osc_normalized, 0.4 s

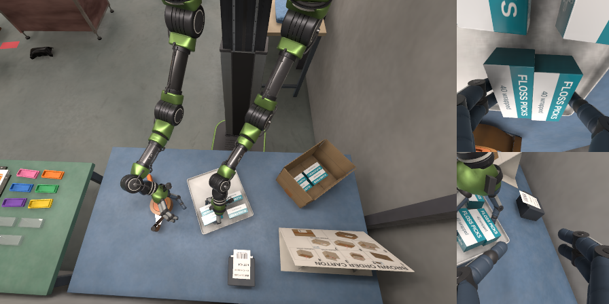R 750 -206 967, 55 76 -36, 70 -17 70, 68, tips 0 -44 146, 12 42 147, -12 42 147. L 714 -75 815, 17 -32 -93, 88 47 0, 85, tips 0 51 145, 12 -52 147, -12 -50 147. Base. Camera 863 56 1910, -41 -8 -91, -12 99 -3

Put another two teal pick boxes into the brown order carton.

[0.000, 0.000, 0.000, 0.000, 0.000, 0.000, -0.09, 0.000, 0.000, 0.000, 0.000, 0.000, 0.000, 0.000, 0.000, 0.000, 0.002, -0.003, 0.093, 0.000, 0.000, 0.000, -0.11, 0.000, 0.011, 0.001, 0.000, -0.009, 0.000, 0.000, -0.009, 0.000, 0.000, 0.000, 0.000]
